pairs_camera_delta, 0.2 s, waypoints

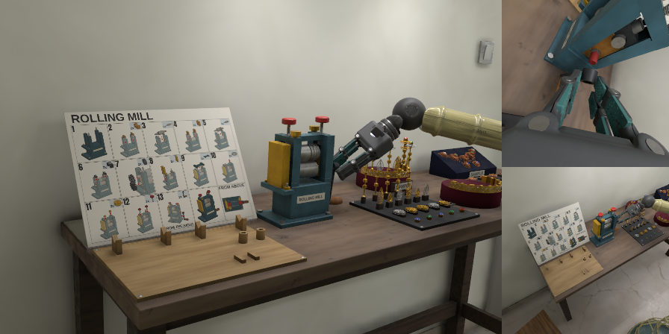R 238 0 1378, -79 61 4, -48 -67 57, 25. Base. Camera 400, 4 -98 -22

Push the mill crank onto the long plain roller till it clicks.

position x=+0 y=-1 z=-1 rotation rx=+0.0 ry=-0.1 rz=+0.1 grip=-25 | base forward=+0 left=+0 turn_left=+0.0
